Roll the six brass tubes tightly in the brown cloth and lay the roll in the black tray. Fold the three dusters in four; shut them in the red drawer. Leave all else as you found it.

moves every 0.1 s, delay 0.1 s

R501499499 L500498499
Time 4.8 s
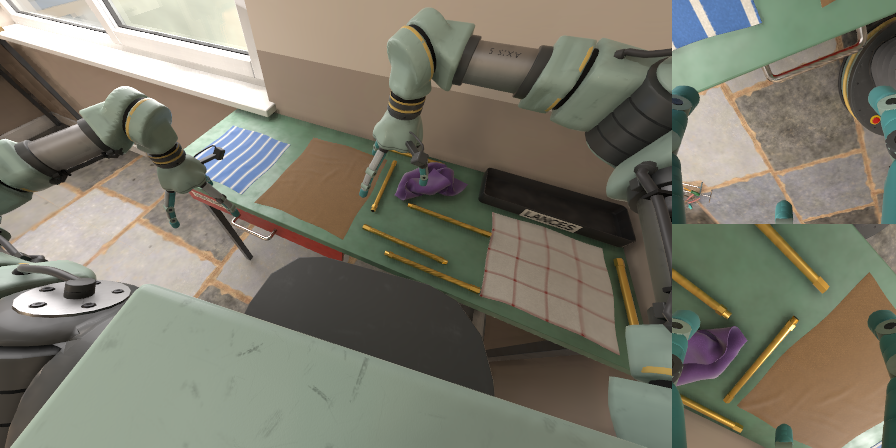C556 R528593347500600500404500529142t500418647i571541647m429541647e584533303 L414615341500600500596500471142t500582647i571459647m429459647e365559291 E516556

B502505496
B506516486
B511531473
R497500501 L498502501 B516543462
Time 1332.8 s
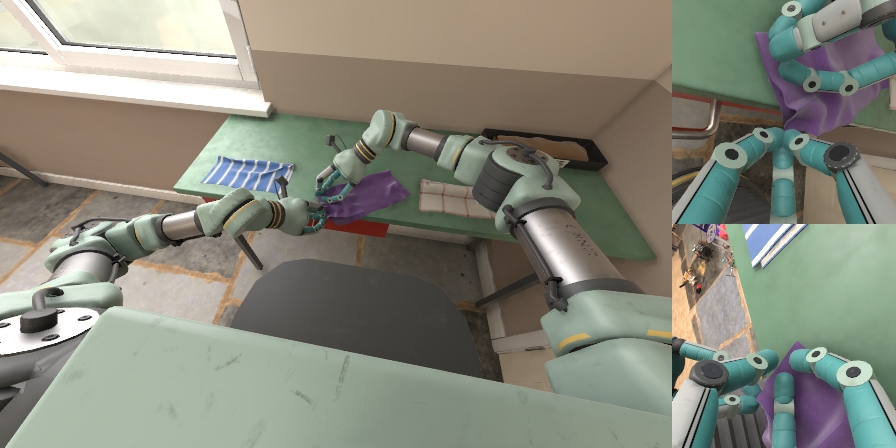C556 R491619358433571478567571521012t500486647i512507647m488507647e573564315 L491623339560568542556427540000t500506648i506497649m495496649e388593300 E510556

L499504497t500499499i498500498m501501498e507522486
Li498500498m501501498
Rm498503501 Lt500498498
Lt500496498i495502497m505503497
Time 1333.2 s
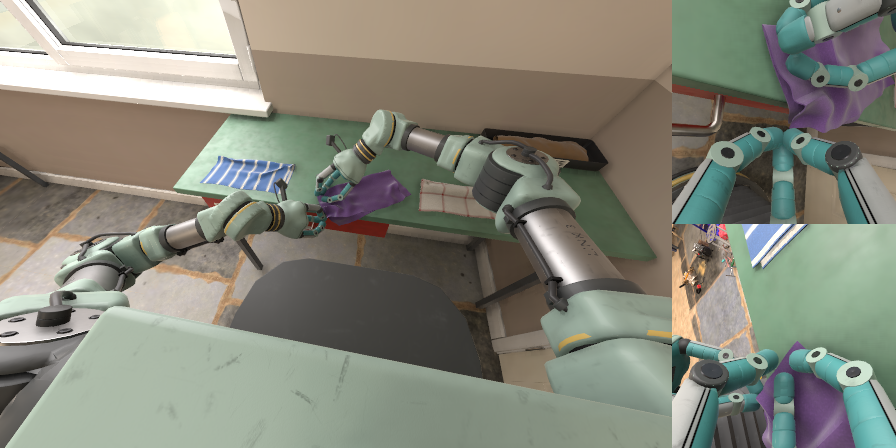C556 R491619358433571478567571521012t500486647i512507647m488507647e573564315 L490624338560568542556427540000t500507648i507496648m493495649e389599295 E510556

Lt500496497i494503496m506504496
Lt500495497i493503496m506504496
Lm506504496
Lm506504496
Rm498504502 Lt500506499i503498499m496498500
hold
Lt500506499i502499499m497499499
Lt500506499m499501499
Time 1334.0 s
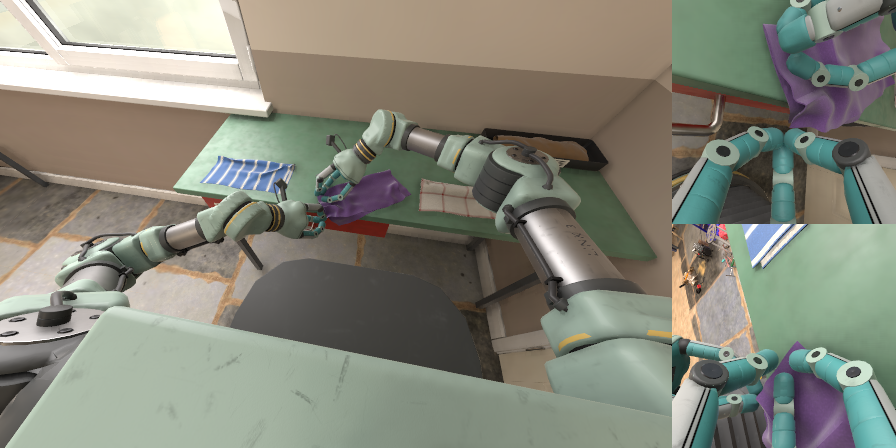C556 R491619358433571478567571521012t500486647i512507647m488507647e573564315 L490624338560568542556427540004t500510646i508495647m492494648e389600295 E510556

Lt500506499
Lt500507499
Lt500508501
Lt500510501i499500500
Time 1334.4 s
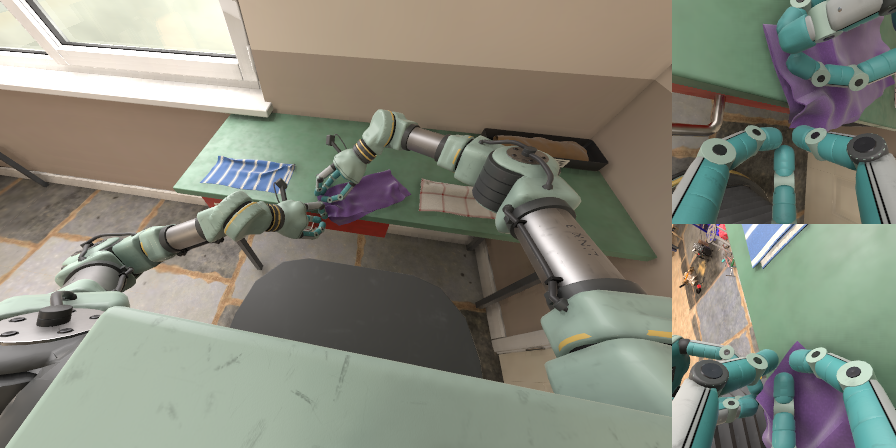C556 R491619358433571478567571521012t500486647i512507647m488507647e573564315 L490624338560568542556427540009t500518645i509495646m491495647e389600295 E510556

Lt500511502
Ri501501501 Lt500510501
Lt500511501
Lt500510500
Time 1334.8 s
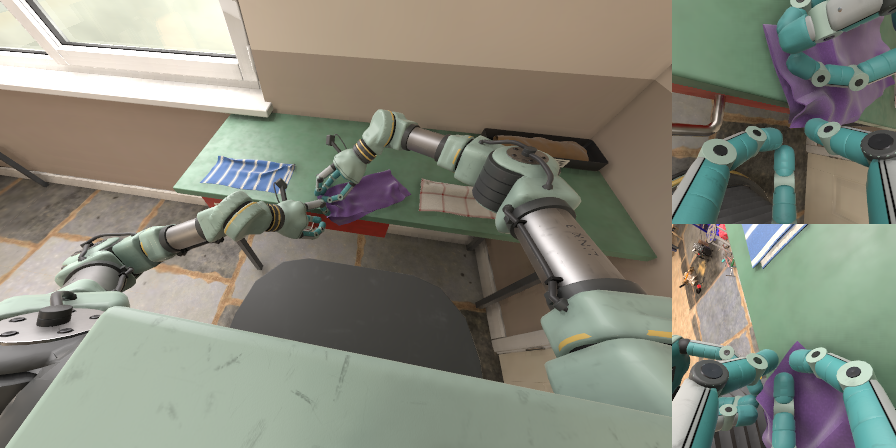C556 R491619358433571478567571521012t500486647i512507647m488507647e573564315 L490624338560568542556427540017t500530647i508495646m491495647e389600295 E510556

Ri501501500 Lt500510500
Lt500509500
Lt500510500
Lt500509500
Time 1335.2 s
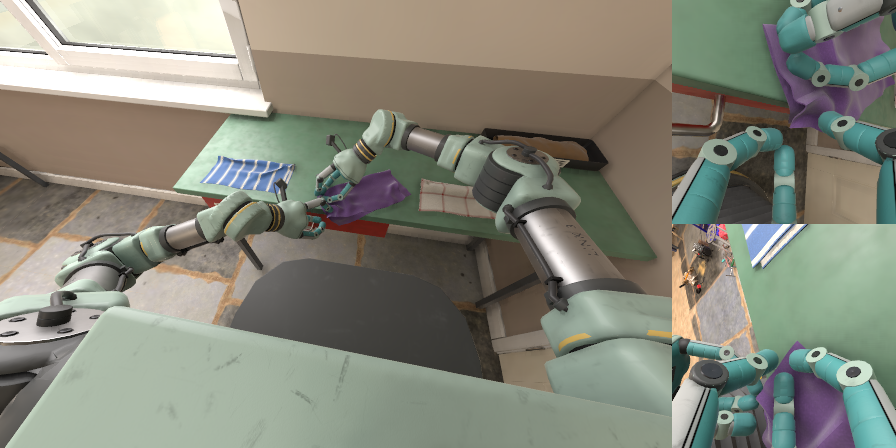C556 R491619358433571478567571521012t500486647i512507647m488507647e573564315 L490624338560568542556427540025t500542647i508495646m491495647e389600295 E510556

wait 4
Ri500501501
Rm498504501
hold
hold
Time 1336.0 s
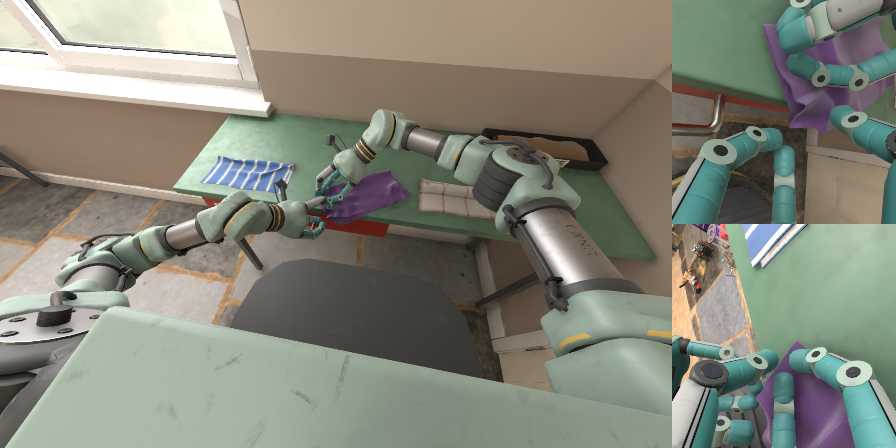C556 R491619358433571478567571521012t500486647i512507647m488507646e573564315 L490624338560568542556427540031t500551647i508495646m491495647e389600295 E510556

L501500500501503500500
L502502501501506499500
L503504502501512498500
L503505503501516497500
Ri501501500 L504506503502518497500
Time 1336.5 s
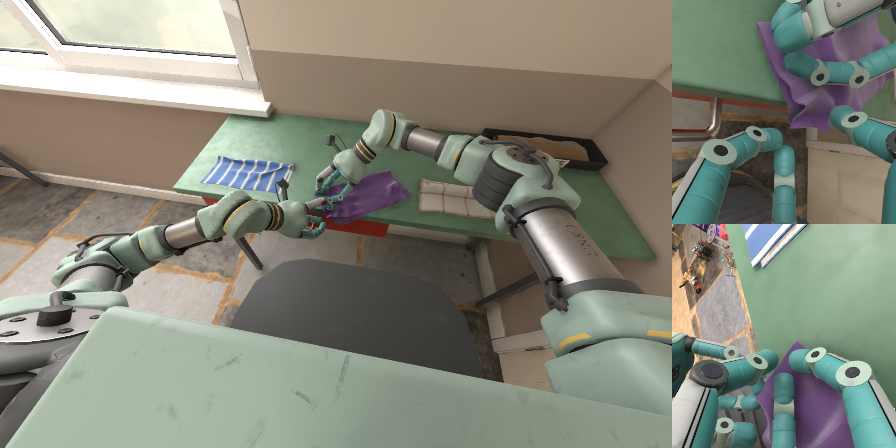C556 R491619358433571478567571521012t500486647i512507647m488507646e573564315 L491625339563567538558426535031t500551647i508495646m491495647e389599294 E510556

L505505504502516497500
L507504503502512497500
L510502503
L512500503
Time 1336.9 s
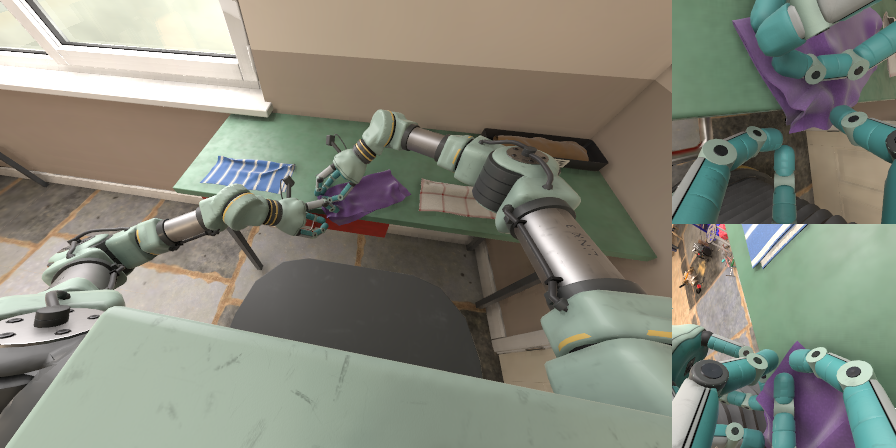C556 R491619358433571478567571521012t500486647i512507647m488507646e573564315 L492627340571565528560424524031t500551647i508495646m491495647e387596295 E510556

Rm498504502 L513498503500501500500
L509495503
L506491502
L503488501
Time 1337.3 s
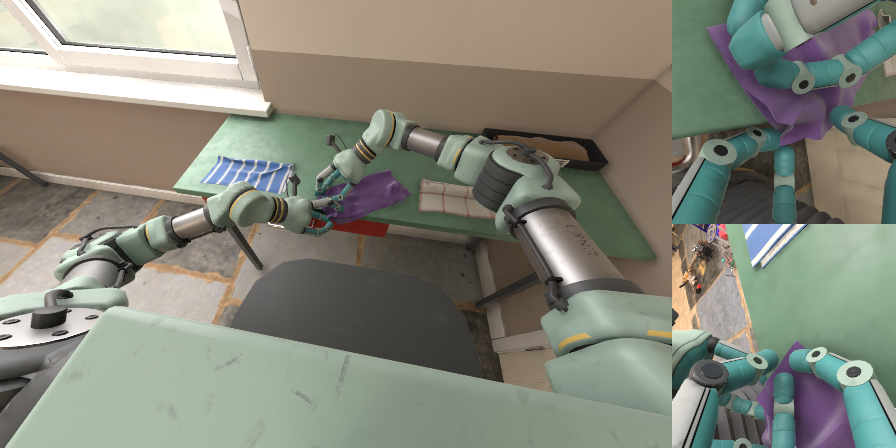C556 R491619358433571478567571521012t500486647i512507647m488507647e573564315 L496627341572564527560423523031t500551647i508495646m491495647e390598297 E510556

L502486501
L502487501
Ri500501500 L501490500
L501493500
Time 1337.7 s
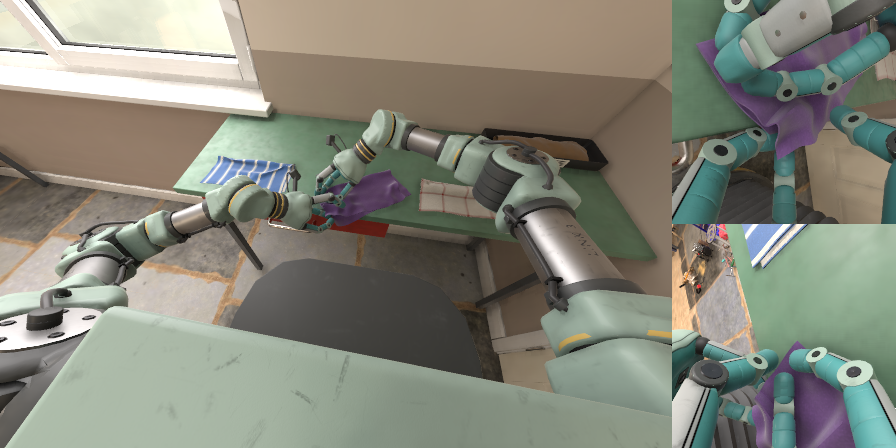C556 R491619358433571478567571521012t500486647i512507647m488507647e573564315 L496623341571564527560424523031t500551647i508495646m491495647e390596299 E510556

hold
hold
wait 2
L499498499
L498497499
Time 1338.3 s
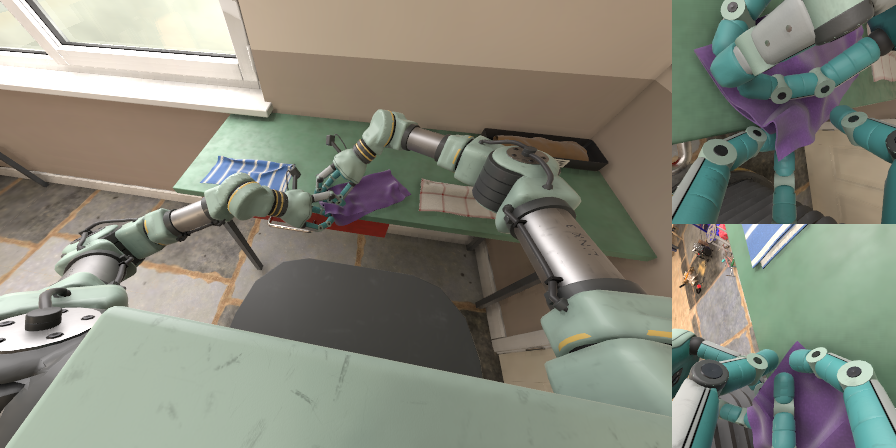C556 R491619358433571478567571521012t500486647i512507646m488507647e573564315 L496622342572564527560424523031t500551647i508495646m491495647e390596299 E510556

L496496498
Ri500501501 L496496498
hold
hold
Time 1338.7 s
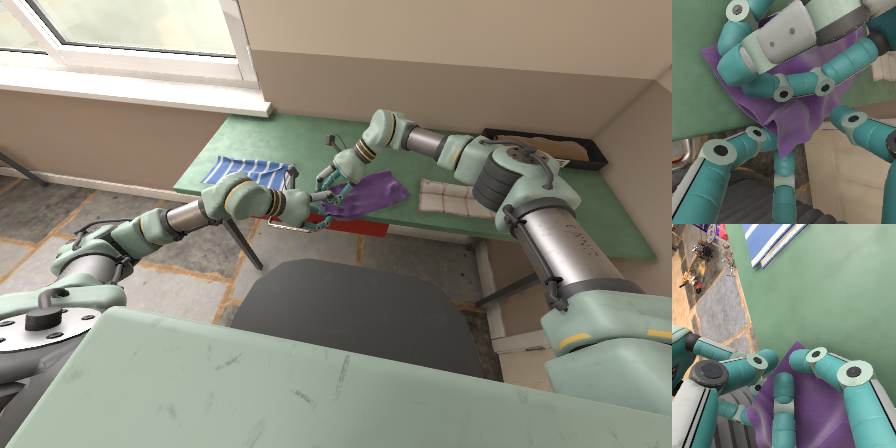C556 R491619358433571478567571521012t500486647i512507647m488507647e573564315 L495622341571564527560424523031t500551647i508495646m491495647e389595299 E510556

hold
hold
Ri501501500
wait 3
Lt500489500
Lt500490501
Lt500491501
Lt500491501
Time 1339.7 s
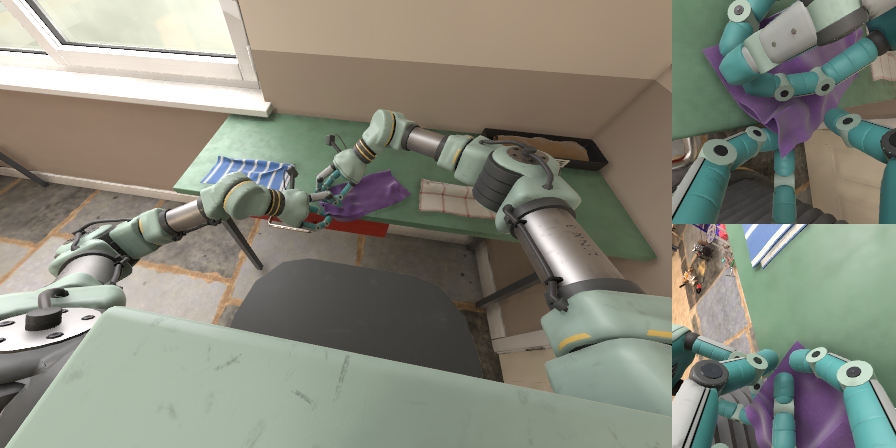C556 R491619358433571478567571521012t500486647i512507647m488507647e573564315 L495621341572564527560424523026t500543647i508495646m491495647e389595299 E510556

Lt500490500
Lt500490500
Lt500489499
Lt500491499
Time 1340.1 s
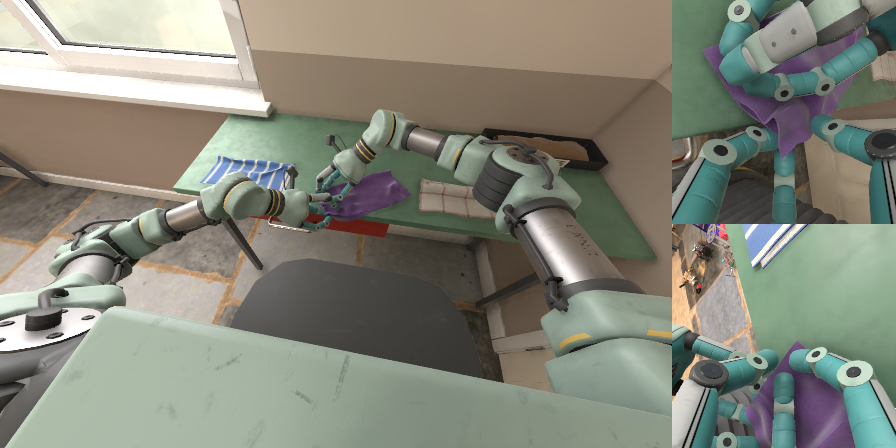C556 R491619358433571478567571521012t500486647i512507647m488507647e573564315 L495621341572564527560424523019t500532648i508495646m491495647e389595299 E510556

hold
hold
hold
Lt500495501
Lt500489497
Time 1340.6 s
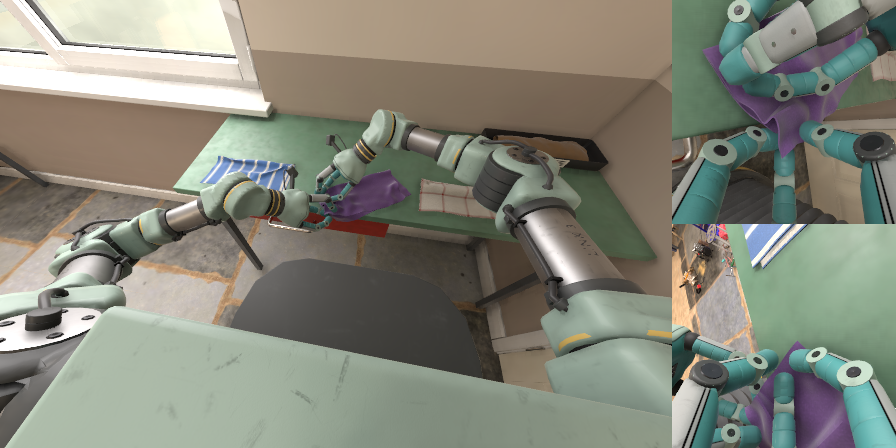C556 R491619358433571478567571521012t500486647i512507647m488507647e573564315 L495621341572564527560424523013t500523647i508495646m491495647e389595299 E510556

Lt500488497
Lt500487495
Lt500489496
Lt500489496
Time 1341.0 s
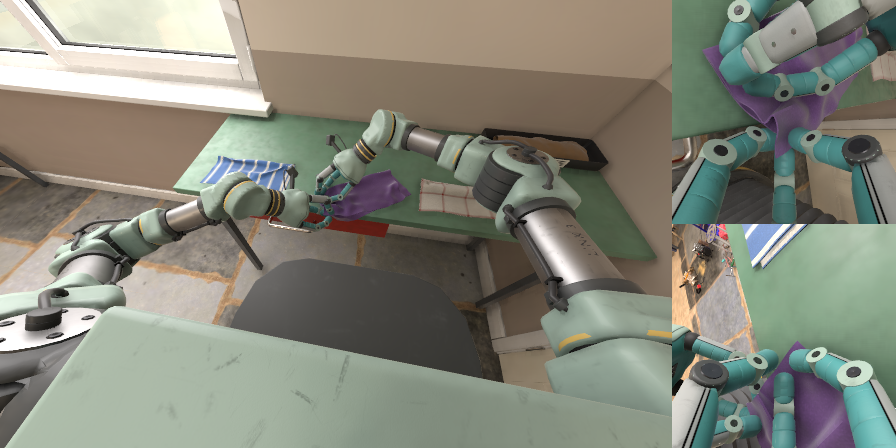C556 R491619358433571478567571521012t500486647i512507647m488507647e573564315 L495621341572564527560424523005t500511644i508495646m491495647e389595299 E510556

Lt500490496
Lt500489495
Lt500489494
Lt500489494
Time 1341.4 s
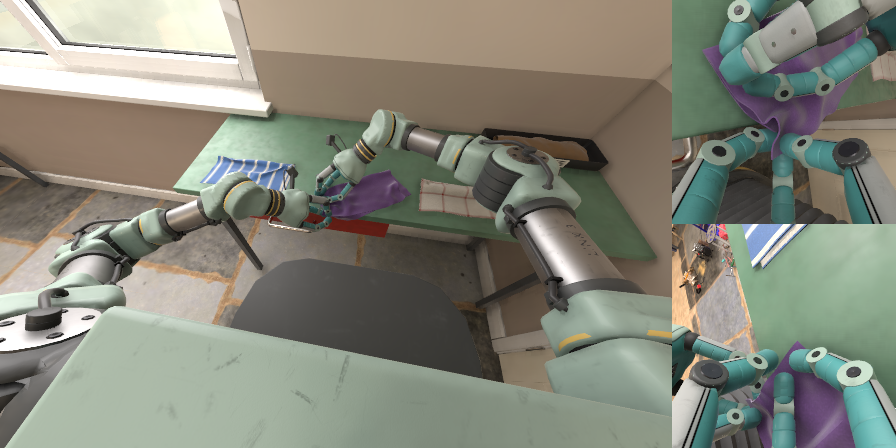C556 R491619358433571478567571521012t500486647i512507647m488507647e573564315 L495621341572564527560424523002t500504642i509492647m490493647e389595299 E510556

Lt500490494
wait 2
R501500500500501500500
R501500501500502500500 L500498499
R500500504500503500500
R500500506501504500500 L500497499
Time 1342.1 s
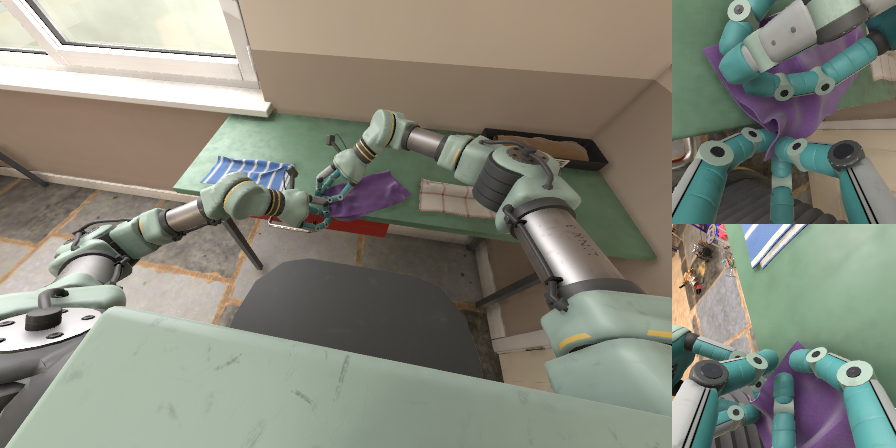C556 R491619358432571479567571521012t500486647i512507647m488507647e573564315 L495621341572564527560424523002t500500641i509490648m490492648e389595299 E510556

R499500507501504500500 L501497499
R499501507501504500500 L501496499
R499501507500504500500
R499501507500504500500m499504501 L501496499
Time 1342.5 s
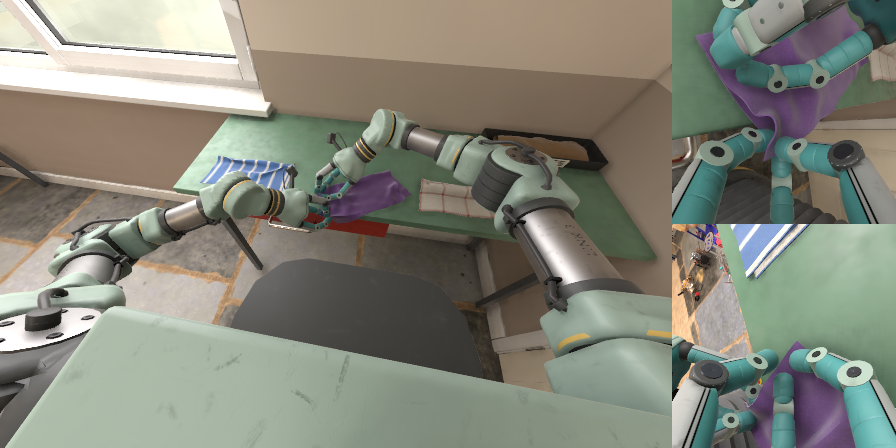C556 R491619361432571482568571519012t500486647i512507647m487507647e572564315 L495621341572564527560424523002t500500641i509490648m490492648e389594299 E510556

R499500508500505500500i499500500
R499500508500505500500i500500501 L500497499
R500500508500505500500i500500501 L500497499
R500500507501504500500i501500500 L500497499i499505499
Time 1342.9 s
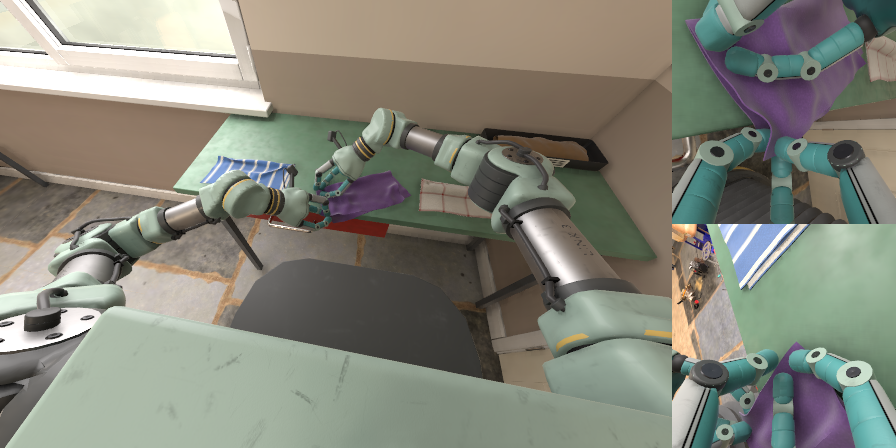C556 R490619364431570485569571515012t500486647i512507647m487507647e571564316 L495620341572564527560423523002t500500641i509490648m490492648e389594299 E510556

R500500506501504500500m501504500 L501497499
R500501505m503504500
R500501504m504505500
Rm505505500 L501498498
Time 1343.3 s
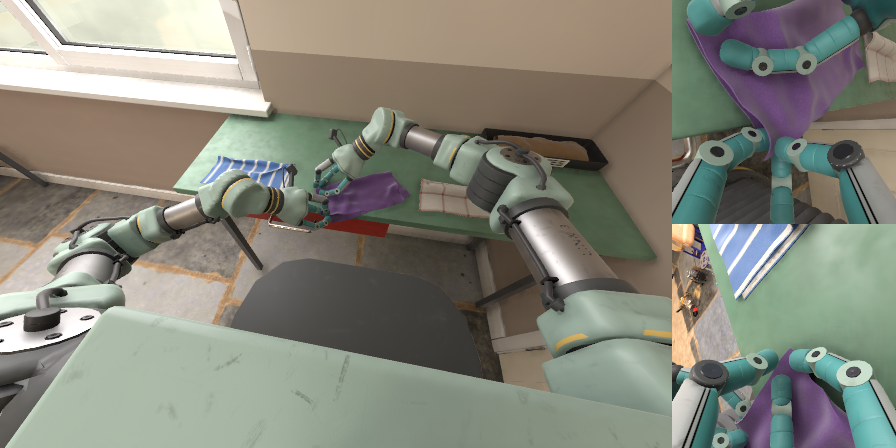C556 R490619366430570487569571512014t500486647i512507647m484506647e570565316 L495620342572564527560424523002t500499641i510490648m490491648e389594299 E510556

Rm506505499 L501498498
Rm507505499
Rm508505498
R501500499m507505499
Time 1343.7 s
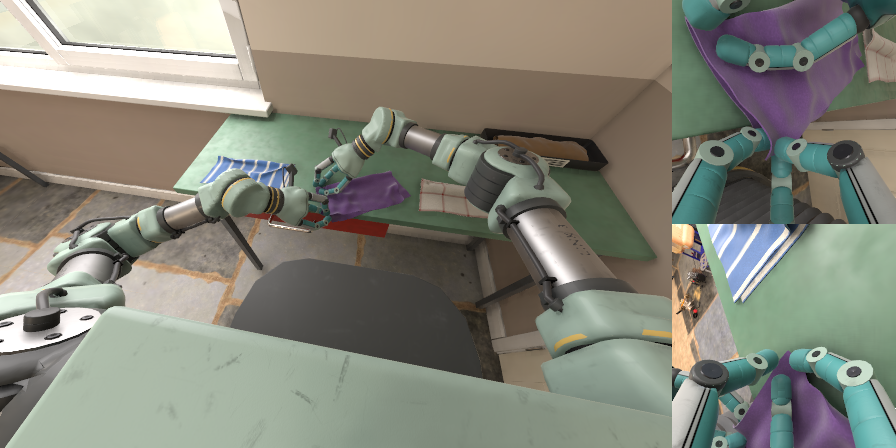C556 R490619367430570488569571512014t500486647i512507647m485506647e570565316 L495619342571564527560424523003t500499641i510490648m490491648e389594299 E510556

Rm507506499
hold
hold
R502500502500502500500 L500497501500501500500
R502500504500503500500 L499495504500503501500
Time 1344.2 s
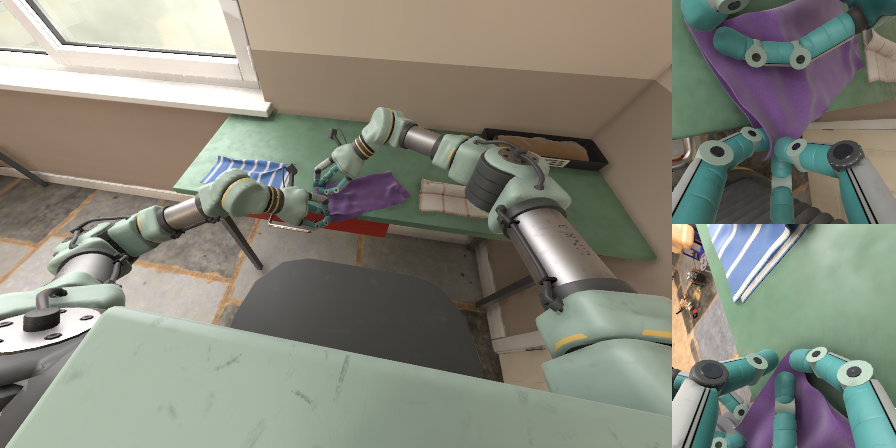C556 R490619366430570488569571512011t500486647i512507647m490507646e570565316 L495619342571564527560424523003t500499641i510490648m490491648e389594299 E510556

R502500507500505500500m502505500 L497493508499505502500
R502500510501507500500 L496491510499507502500
R502500512501508500500m501504501 L495492512499508503500
R503500514501509500500m500504501 L495493514499509503500
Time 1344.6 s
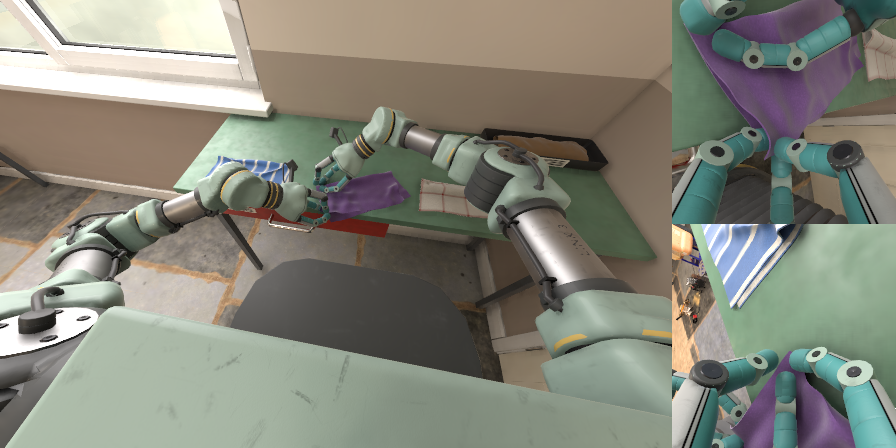C556 R490619368430570490570571509011t500486647i512507647m490508646e570565316 L494618344572566524562425521003t500499640i510490648m490491648e389591301 E510556

R503500515500510500500 L495496515499509503500
R503500515500510500500m500504501 L494497515499510503500
R503500515500510500500 L494498516499510503500
R503500515501510499500 L494497516500510503500
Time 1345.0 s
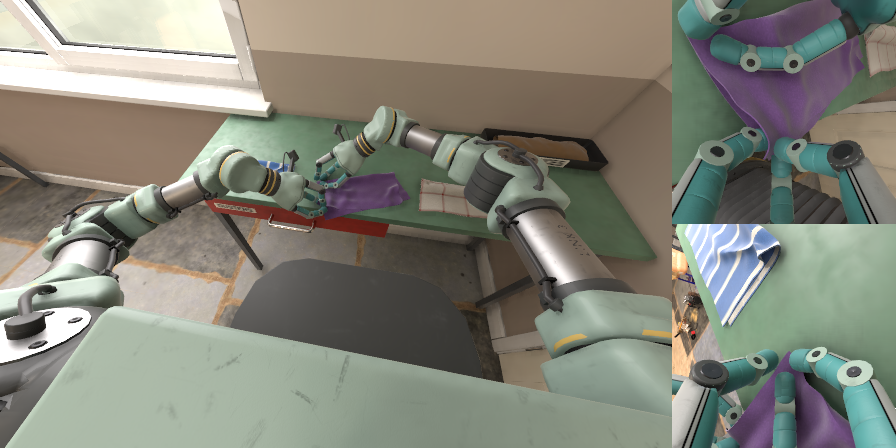C556 R491619373429570497570571502012t500486647i512507647m489507646e570565316 L492617348571568516566427515003t500499640i510490648m490491648e389587305 E510556

R503500515501510499500m500504501 L495498516500509503500
R503500514501510499500 L495498515500509503500
R503500512500508500500 L496498513500507503500
R502500509500507500500m500504501 L497498509500506502500
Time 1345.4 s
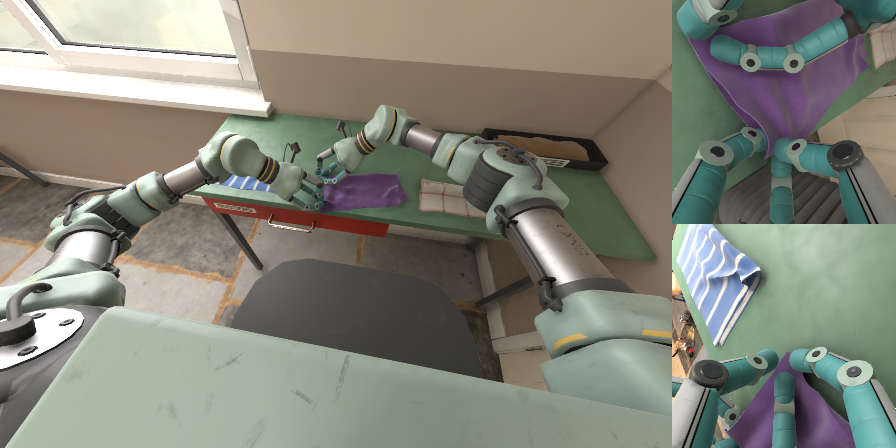C556 R491619378429571505570571495012t500486647i512507647m489507646e569565316 L490617353571570508570429508003t500499640i510490648m490491648e391584309 E510556

L498498505
L499498502500502501500
L500498500
hold
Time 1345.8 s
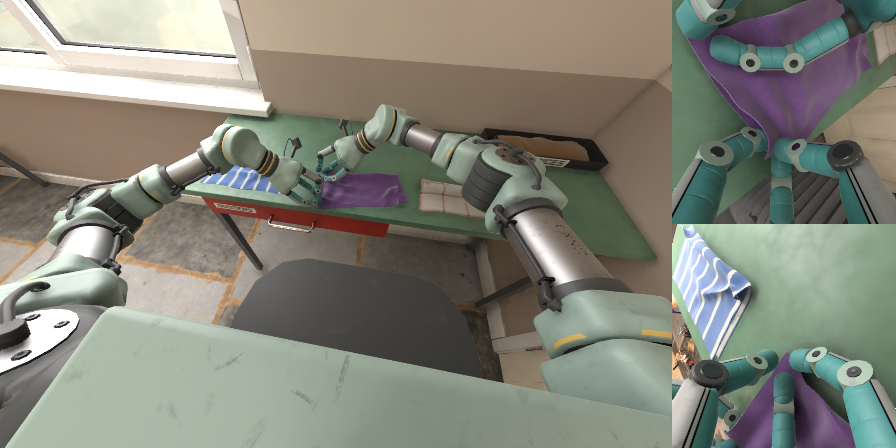C556 R491619381430571509570571491012t500486647i512507647m488507647e569565316 L489617356570572505571430505003t500499640i510490648m490491648e392583311 E510556

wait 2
R502498499 L501499498
R502496499 L501499497
R502492499 L502499496
R502489498 L503499494
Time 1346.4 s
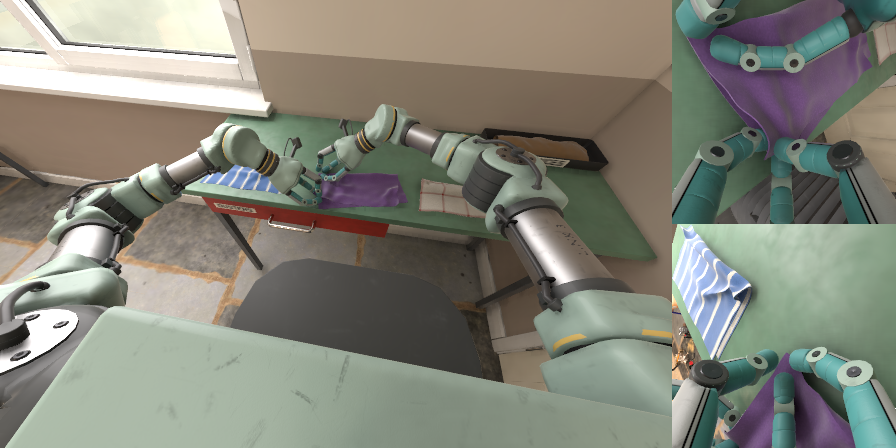C556 R492619381430571509570571491012t500486647i512507647m488508647e569565316 L489617356569572504572430504003t500499640i510490648m490491648e393583311 E510556

R503486498m500502500 L504499494
R504485498m499498500 L504499493
R505485498m499497499 L504500494
R506486498m500497499 L504500494
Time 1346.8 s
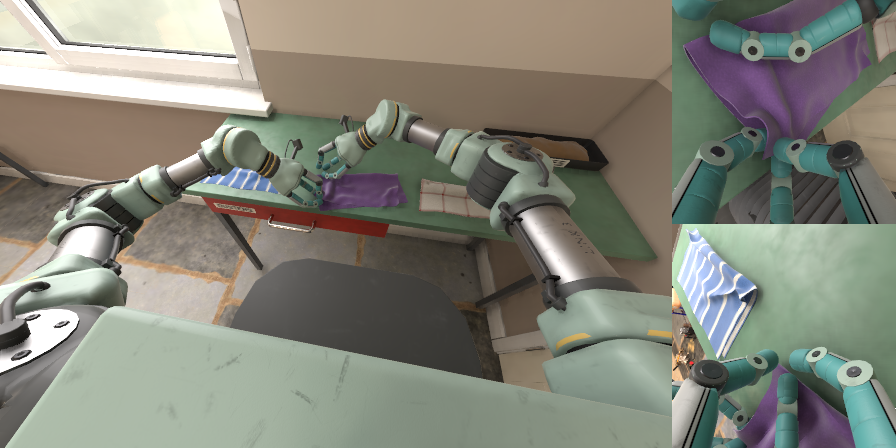C556 R492616381430571509570571491013t500486647i512507647m488510647e570563316 L490617354569572504572431505003t500499640i510490648m490491648e393583310 E510556

R506488498 L503500495
R505490498m500499500 L503499495
R503493498
hold
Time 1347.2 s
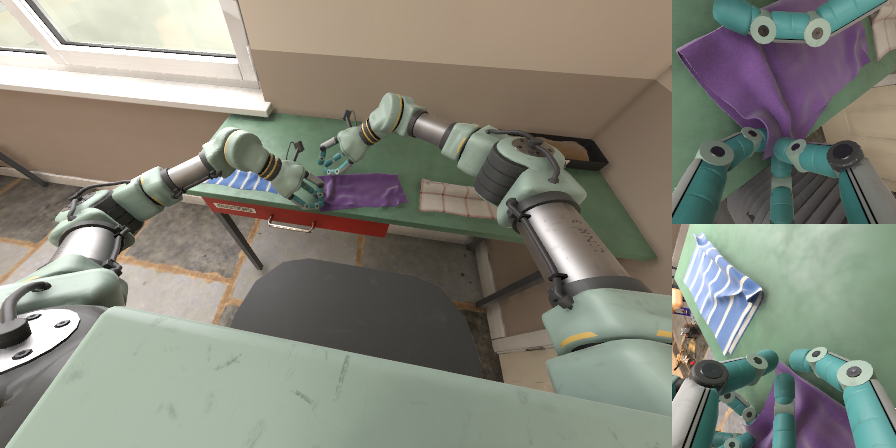C556 R494612381430571509570571491012t500486647i512507647m488508646e572560316 L491617353569572504572431505003t500499640i510490648m490491648e393583310 E510556

hold
hold
Lt500513507
Lt500507501
hold
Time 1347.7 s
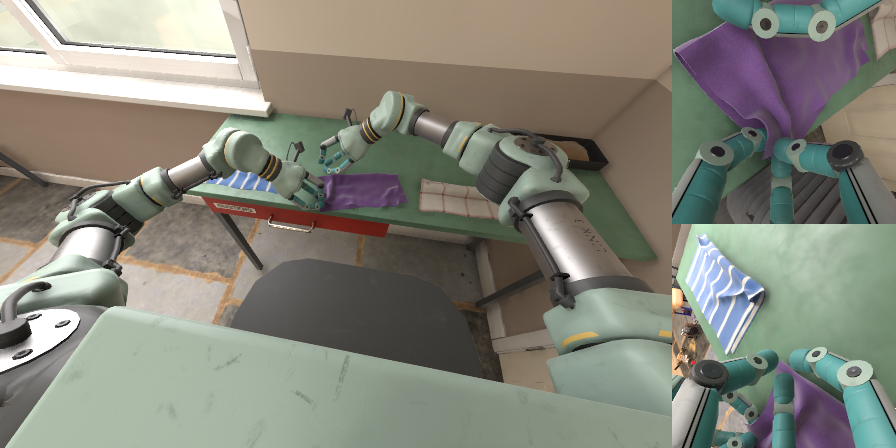C556 R494611381430571509570571491012t500486647i512507647m488507647e573560316 L491617352569572504572430505002t500500641i510491648m489492648e393584310 E510556

Lt500506499
Lt500508501
Lt500509503
Lt500510503m501500500
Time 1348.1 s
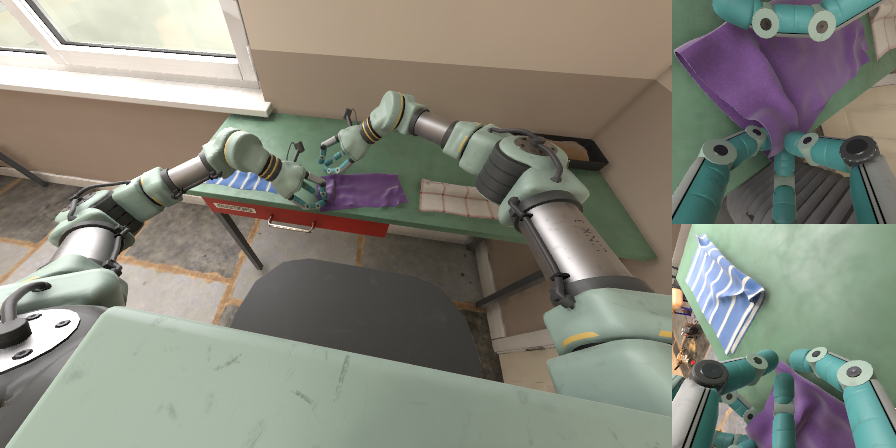C556 R494611381430571509570571491012t500486647i512507647m488507647e573560316 L491617352569572504572430505005t500510643i509495647m491495647e393584310 E510556

Lt500510502
Lt500509501
Lt500510501
Lt500510501
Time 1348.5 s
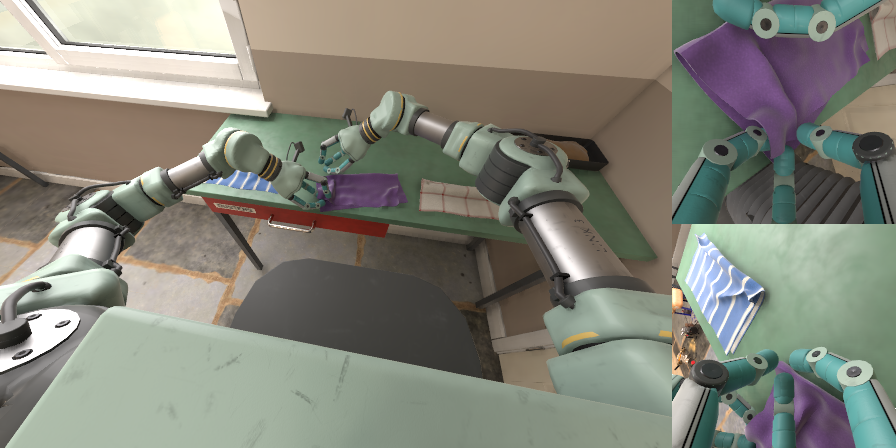C556 R494611381430571509570571491012t500486647i512507647m488507647e573560316 L491617352569572504572430505012t500522645i509495647m491495647e393584310 E510556

Lt500509501
hold
hold
R509494498500503499500t500492500i507504500m493504500 L496498498
